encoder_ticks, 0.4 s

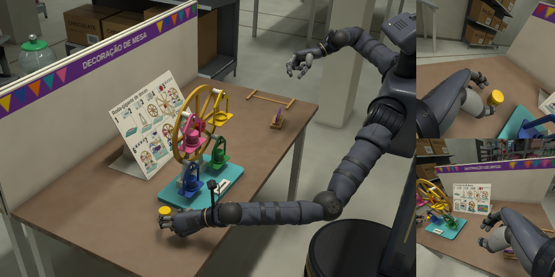R joints 98 46 -70 133 65 -68 109, 444 -9 314, 9 68 -73, 99 -2 10, 20, tips 15 29 124, 24 64 126, 6 64 125, -10 40 66, -21 39 59. L joints 19 50 16 56 73 -36 32, 607 683 54, 77 -40 -50, -46 -89 0, 50, tips 15 -14 125, 24 -80 126, 6 -79 125, -10 -40 66, -21 -39 59. Torso joints 573. Base. Camera 2 1584 1049, 39 -75 -54, -89 -47 0
3157,2572,1248,3565,2783,1277,3286,20,15,29,124,24,64,126,6,64,125,-10,40,66,-21,39,59,2264,2621,2231,2689,2881,1644,2410,50,15,-14,125,24,-80,126,6,-79,125,-10,-40,66,-21,-39,59,573,0,0,2048

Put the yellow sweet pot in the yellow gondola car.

3157,2573,1248,3565,2783,1277,3286,20,15,29,125,24,65,126,6,64,125,-10,40,66,-21,39,59,2301,2602,2208,2658,2871,1656,2396,52,15,-13,124,24,-81,125,7,-81,125,-10,-40,66,-22,-39,59,573,0,0,2048
